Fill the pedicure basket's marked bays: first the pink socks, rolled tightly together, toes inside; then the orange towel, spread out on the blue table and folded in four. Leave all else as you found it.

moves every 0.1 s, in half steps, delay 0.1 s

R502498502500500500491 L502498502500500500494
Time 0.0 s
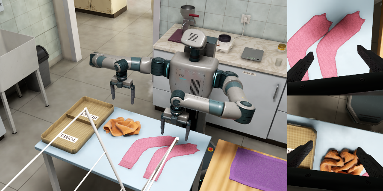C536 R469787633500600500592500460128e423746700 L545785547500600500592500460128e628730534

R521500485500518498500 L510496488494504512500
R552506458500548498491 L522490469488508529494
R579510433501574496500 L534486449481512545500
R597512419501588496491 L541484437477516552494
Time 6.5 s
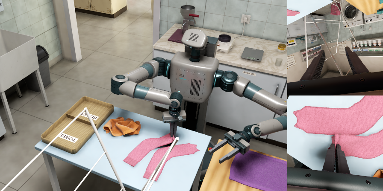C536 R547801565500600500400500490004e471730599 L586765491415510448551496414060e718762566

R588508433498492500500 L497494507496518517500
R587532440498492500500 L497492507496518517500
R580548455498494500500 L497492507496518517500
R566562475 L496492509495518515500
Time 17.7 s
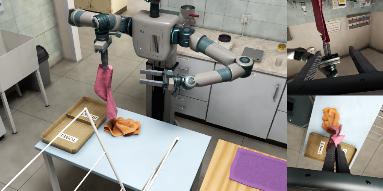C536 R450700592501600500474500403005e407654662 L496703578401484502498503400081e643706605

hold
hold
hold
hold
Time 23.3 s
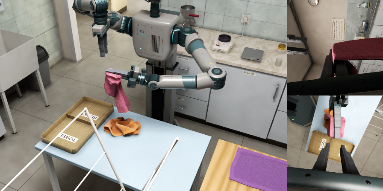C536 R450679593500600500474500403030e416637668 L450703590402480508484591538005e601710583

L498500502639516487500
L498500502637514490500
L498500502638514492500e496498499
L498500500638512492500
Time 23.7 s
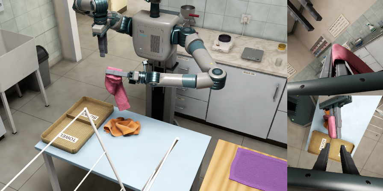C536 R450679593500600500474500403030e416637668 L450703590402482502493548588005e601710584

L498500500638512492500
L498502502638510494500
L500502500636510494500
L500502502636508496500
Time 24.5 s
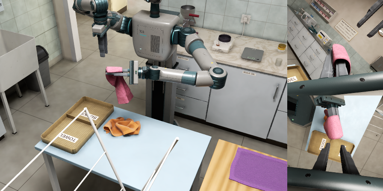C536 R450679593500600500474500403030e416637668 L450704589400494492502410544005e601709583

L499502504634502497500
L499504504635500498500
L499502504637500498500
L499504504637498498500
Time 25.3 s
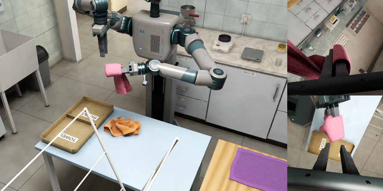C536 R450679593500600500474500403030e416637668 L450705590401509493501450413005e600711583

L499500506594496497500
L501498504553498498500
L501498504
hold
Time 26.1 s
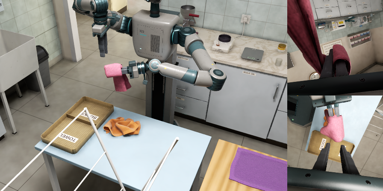C536 R450679593500600500474500403030e416637668 L450705590401513496503489401005e600712584

R499498504
R499498506
hold
hold
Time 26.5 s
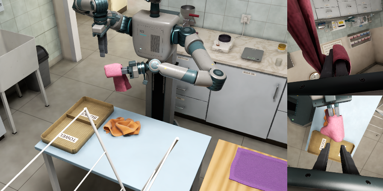C536 R450679593500600500474500403030e416637668 L450706590401513496503489401005e600712584

hold
hold
hold
L499510504546496494500
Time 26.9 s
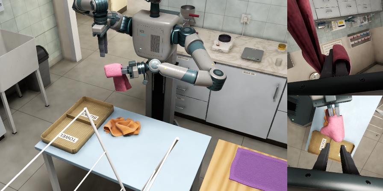C536 R450679593500600500474500403030e416637668 L450706590401513496503489401005e600712583

L499520504590492490500e489504498
L499528506626488486500e487512499
L500530508640484485500e485516499
L500530510644482482500
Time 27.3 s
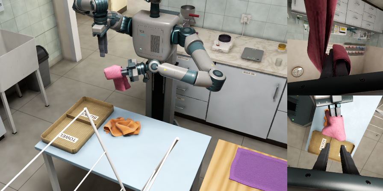C536 R449679593500600500474500403030e416637668 L450710590402520499509544411005e599714583

R503502503498500500500 L500530510644478482500
R514518507487504499500 L500532510645476480500
R529536512474506495500 L500532510645474478500e482526502
R540550516465508491500 L502530508644472476500e484518502
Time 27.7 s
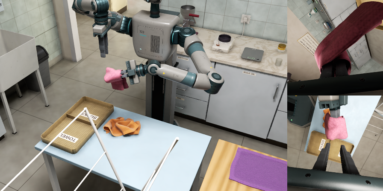C536 R451682593501600494473495404030e413637670 L450715590404528507525592471005e597719584

R547556518461510490500 L500528510644472474500e486518501
R549558520459510489500 L500532510646468474500e488522503
R551558519459510489503 L500538508647466471500e488524503
R551556519459510489500 L501542506647464469500e493522504
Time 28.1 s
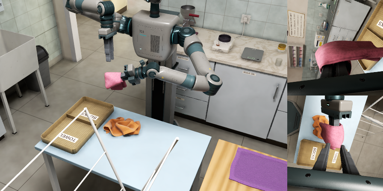C536 R459691595504596472467475409032e402639679 L450720592407533516536579550004e595721584

R551556519459510489500 L501540506646464467500
R549552518459510489500 L502540508646462465500
R547550516461508490500 L502540508642462464500
R540538512472506492500 L501534506620468469500
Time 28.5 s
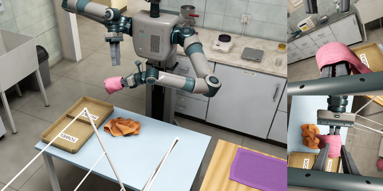C536 R466700598506587451460457419033e396640684 L451727592409533524529510595004e594724585

R531528509 L501526504595474475500
R524520505493500495500 L501520504577480479500e501484496
R519518504496500499500 L501516506567482481500e507436486
R517518502498500498500 L501516506569480480500e512394481
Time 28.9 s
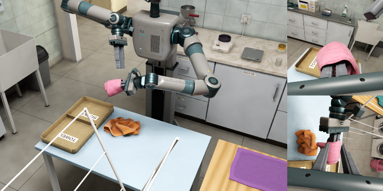C536 R471704598508583444458452423033e395641684 L451731593410532528516465592004e594725585

R518520500 L501520504579478476500e504380481
R520520500 L502524502588474472500e495388485
R518518500 L501522496578476474500e490418490
L501514496551482482500
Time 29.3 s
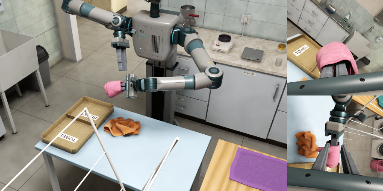C536 R474708598508582444457452423033e397642681 L451735593410530532497424565004e595705582

hold
L500500502
hold
hold
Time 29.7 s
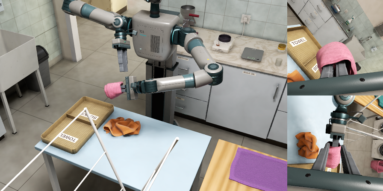C536 R475708598508582444457452423033e397642680 L451736593410530531492418557004e595702581

R500498502
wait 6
R454528523499502496507e458524530 L471526525499502496500
R409558543499504494500 L441554546501504494500
R371584564498506490500 L412578563500506490500
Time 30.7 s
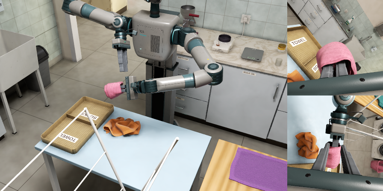C536 R472710599508582444457452424040e392645684 L449738594410531532492418557004e591702581

R357594575497506488500e379598611 L399588570499504488500
R356600579497506488500e385604626 L399590570497504488500
R364600578500506490500e398606631 L403590571497504488500
R377596575500506490500e413604634 L407588568499506488500
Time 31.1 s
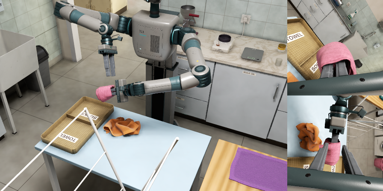C536 R452723608511581442452453426040e378656697 L435750603413536534489419557004e577704579

R387592570500506490500e429600633 L407588568499506488500
R394590567500506490500e445594629 L407590568499506488500
R396590564500506490500e457588628 L407590568500504490500
R398590566500506490500e469584628 L409588568498504490500
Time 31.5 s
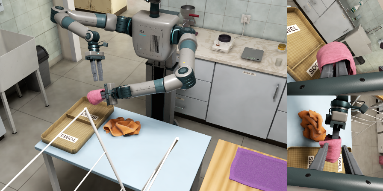C536 R430740620515580441446457428040e363676724 L418766615417542538486420558004e551709582

R404588565500506490500e477576628 L413588569498504490500
R416588566500506490500e487570618 L425588570497504488500
R433590566500506490500e495564606 L442590572499504488500
R454598561500508490500e498558584 L461590572499504488500
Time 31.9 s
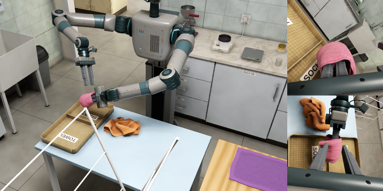C536 R415755631518578441442460429040e360688744 L404781626421547540483421559004e533716589

R474604557500508490500e502556563 L479590572499506488500
R494604548499506488500e501548543 L489590572499506488500
R509598541500506490500e499540525 L497588570497506488500
R523578521498504492500 L502570555
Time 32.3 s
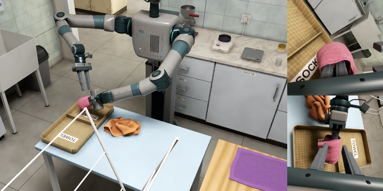C536 R410772639521577439437463432040e360696753 L399796637426552542480423560004e523722595

R532556505 L504548538
R528530496 L506524517
L506510509
R510502498
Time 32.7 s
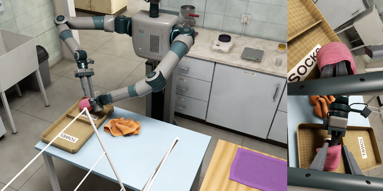C536 R413780641522576439435465433040e360699751 L399804643428554543479424561004e520724597

hold
hold
hold
hold
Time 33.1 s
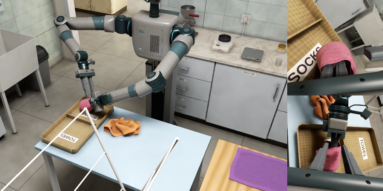C536 R414781640522576439435465433040e360700750 L400804644428554543479424561004e520725598

hold
R506498499 L506496499
R505498497 L506496499
R506498499
hold
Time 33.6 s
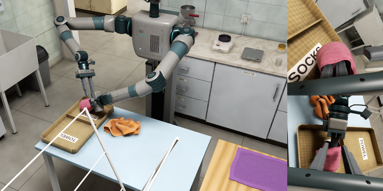C536 R414781640522576439435465433040e360700750 L400804643428554542479424561004e521724597

hold
hold
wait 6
R517512484500500500496
R530528469502502500493
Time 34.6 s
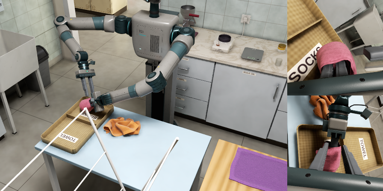C536 R415781640522576439435465433036e360700749 L400804643428554543479424561004e521724597

R535546453
R529558448
R524558450
R519550459498500502497 L502498502502500500510
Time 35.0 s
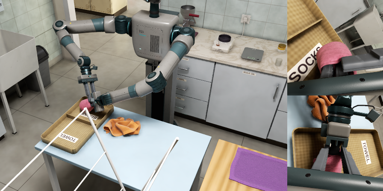C536 R419790632522577440434466433033e360705737 L400804643428554543479424561004e521724597

R514534472 L504496501502500500508
R509520486 L508496498
R505512495500500500500e502504483 L513496495
R503512497e501502487 L521496491
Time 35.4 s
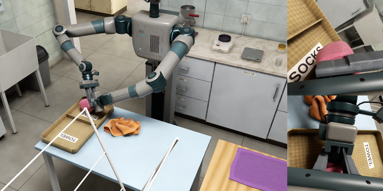C536 R421795628521576439434465433030e360709732 L401804643428554543478423560012e521725597

R504516499e502506489 L529494485
R504520501e502512491 L536494480
R502524502e503516493 L544492476
R502526502e501516496 L548492475
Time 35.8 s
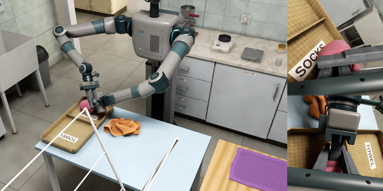C536 R421797628521577439434465433030e361710731 L405804640428554543478423560012e525724595

R502526502e504518491 L550492475
R504528501e504520491 L550492475
R504526501e504518491 L548492475
R504526501e502514491 L546492475
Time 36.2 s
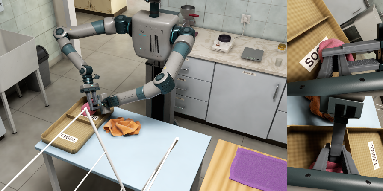C536 R421803628521577439434465433030e361713730 L413803635428554543478423560012e534723590

R502522500 L540494479
R502518502 L535494482
R502512500 L524496488
hold
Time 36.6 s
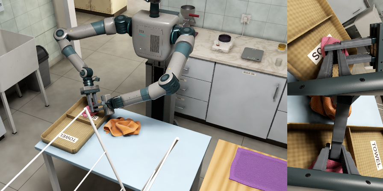C536 R421806628521577439434465433030e361715729 L418802633428554543478423560012e538722588

hold
R502498502
hold
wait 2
R506486501 L519480492
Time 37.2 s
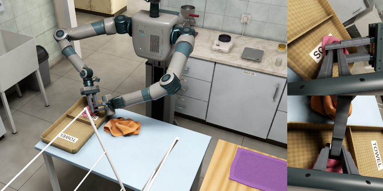C536 R421806628521577439434465433030e362715729 L419802632428554543478423560012e540722588

R508474498 L537462482
R506458499 L553444470
R500446502 L562436468
R492428508 L568428464
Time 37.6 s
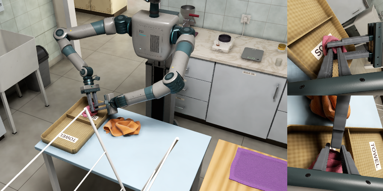C536 R422802627521577439434465433030e361714729 L424797629428554543478423560012e544718586

R483412514e491438531 L573426461496502501503
R473396518e490426545 L586444456477516509500
R468388522e493424551 L600466453457530520503
R466382524 L612488450441542528500
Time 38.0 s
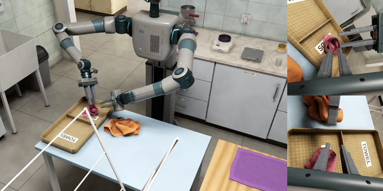C536 R418789629521576439434465433030e360706734 L436787622428555542482427566019e556708581

R468388523 L618496449435546531500
R477416517 L617498447431548532500e623510499
L617498447431548532505e622512505
L617500447431548530500e628518512
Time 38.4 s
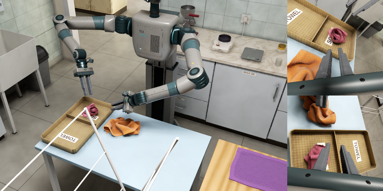C536 R413772633521576439434465433030e360696744 L454786614429558539512455588024e575707580

L617500447431548530503e630528520
L617498445431548532500e631532528
L617498447431548532503e631538536
L615498448431548532500e628540543
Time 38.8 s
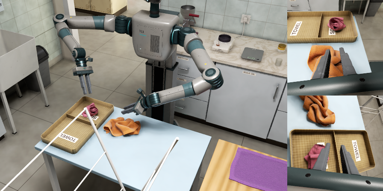C536 R413771633521577439434465433030e360694745 L475786604428560535544500590029e602711584

R502498502 L615500448431548532503e622540549
L609502449429548532500
L602506453429548532500
L585514460429548532500
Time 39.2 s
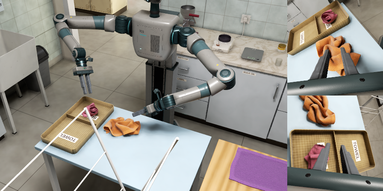C536 R413771633521577439434465433030e360695745 L493786595426560531561541568032e621717592

L567526469431548530500
L538540479431548530500
L516554490433546529500
L494566499452534523500
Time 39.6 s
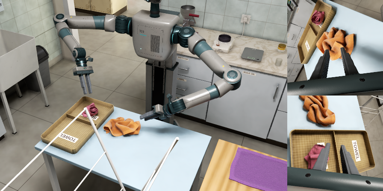C536 R413771633521577439434465433030e360695745 L501791591424559528565567535032e628722597

L483570506472520512500e476548501
L483554508
hold
L497512505498500500500
